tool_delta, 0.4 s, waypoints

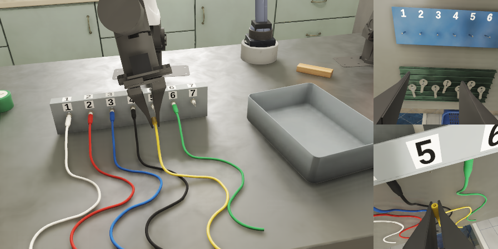R -66 324 532, 20 91 -37, 97 -13 21, 8. L 514 263 568, 1 100 -3, 100 -1 3, 75. Camera 1225, -1 53 85, 100 3 0

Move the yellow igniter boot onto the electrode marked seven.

R506502499500503501492
